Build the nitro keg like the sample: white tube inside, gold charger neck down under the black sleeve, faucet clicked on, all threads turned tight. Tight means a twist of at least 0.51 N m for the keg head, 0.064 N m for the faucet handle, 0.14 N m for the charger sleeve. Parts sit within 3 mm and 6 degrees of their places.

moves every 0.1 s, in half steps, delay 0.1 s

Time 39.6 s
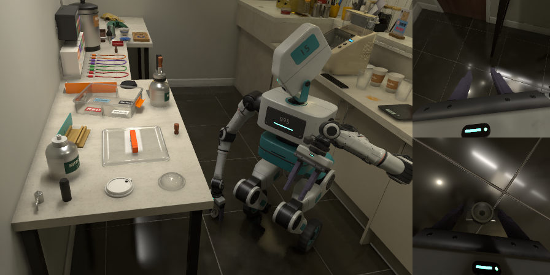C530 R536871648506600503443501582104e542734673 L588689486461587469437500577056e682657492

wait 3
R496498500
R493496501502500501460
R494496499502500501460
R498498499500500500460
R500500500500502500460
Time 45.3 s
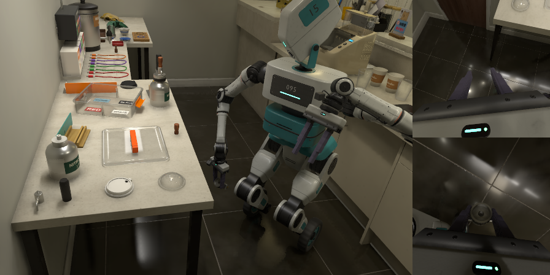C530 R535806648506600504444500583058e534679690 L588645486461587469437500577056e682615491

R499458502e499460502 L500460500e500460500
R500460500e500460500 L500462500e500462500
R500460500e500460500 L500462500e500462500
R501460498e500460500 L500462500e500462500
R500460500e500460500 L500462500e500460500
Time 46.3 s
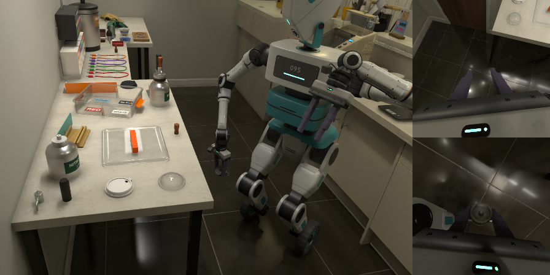C530 R535784648506600504444500583058e534657691 L588624486461587469437500577056e682593491

R499460502e500460500 L500462500e500460500
R500462500e500460500 L500462500e500462500
R501462498e500460500 L500462500e500462500
R500458500e499460502 L500460500e500460500
R500460500e499460502 L500462500e500462500
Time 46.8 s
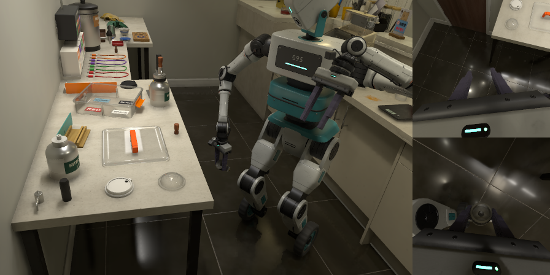C530 R535773648506600504444500583058e534646691 L588613486461587469437500577056e682582491

R499460502e500460500 L500462500e500462500
R500460500e500458500 L500460500e500460500
R500458500e500458500 L500458500e500458500
R500460500e500460500 L500460500e502458501
R500462500e500460500 L501462498e502460501
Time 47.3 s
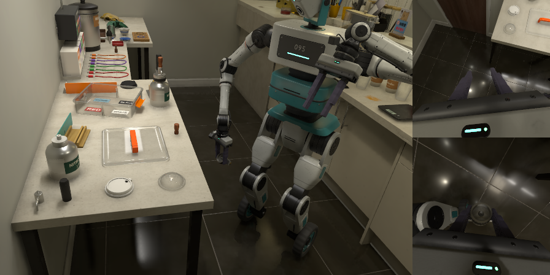C530 R535763648505600504444500583058e535635690 L588602486461587469437500577056e682571491

R500466500e502464496 L501466498e502464501
R500472500e502468495 L500474500e502466501
R500478500e502476496 L500480500e502476501
R501486498e501486498 L502488501e502486501
R501492498 L502494501
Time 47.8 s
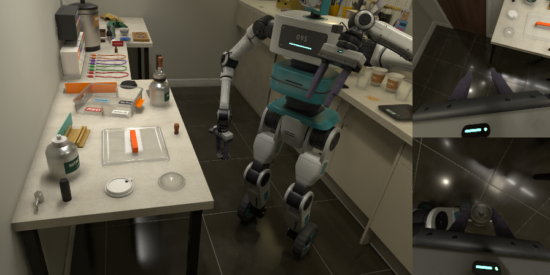C530 R535756648506600504444500583058e535628689 L588595486461587469437500577056e682564492

hold
hold
hold
R493488506505500494500
R487474510509502484500
R484454506515504476500
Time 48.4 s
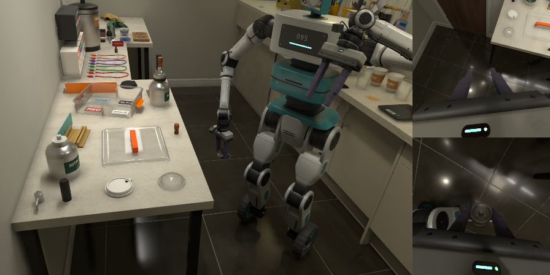C530 R534754649509599507444499583058e532626689 L588595486461587469437500577056e682564492

R487438501519508471500
R494424480518514471500
R503418460515518472500
R512414444513522475500 L500500500
R517412433511526476500
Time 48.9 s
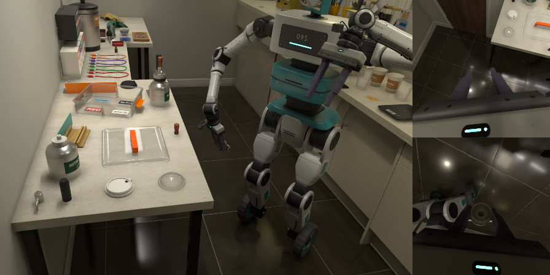C530 R532736644535592518454500589058e522622684 L588595486461587469437500577056e682564492

R522414427510526478500
R521414424508526477500
R523414425506526476500
R523414425505526478500
R522414422504526477500
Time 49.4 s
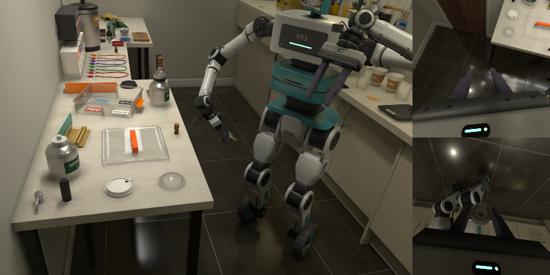C530 R538712624557581513478500597058e518623678 L588595486461587469437500577056e682564492

R522412422504528477500
R519412423502528477500
R520412421500526476500
R520412421499526478500
R520414421499526478500
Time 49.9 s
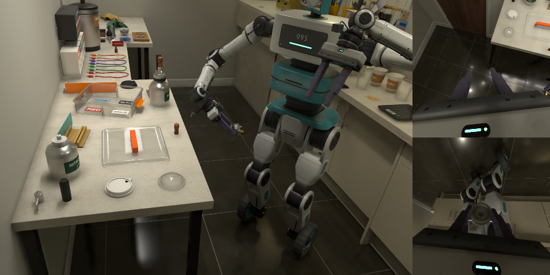C530 R544688602574567498503500600058e516624672 L588595486461587469437500577056e682564492

R518412420497526477500
R518412420495526476500
R516412420495528478500e508514486
R518412420493528477500
R516412420492526479500
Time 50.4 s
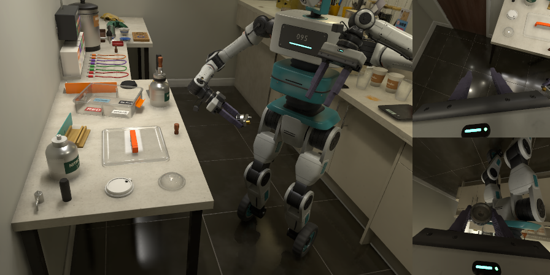C530 R549664580583550476528499596058e517627668 L588595486461587469437500577056e682564492

R514410419490526478500
R514412419490528478500
R516416415489528480500
R519424410487526481500
R519430403485524480500e525532454
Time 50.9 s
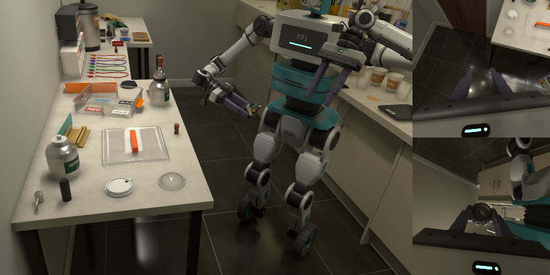C530 R553641558582531451551500586058e519631661 L588595486461587469437500577056e682564492

R521442400486522478500
R522452396485522480500
R524460392484522482500
R527466391483520484500
R526468393483520484500
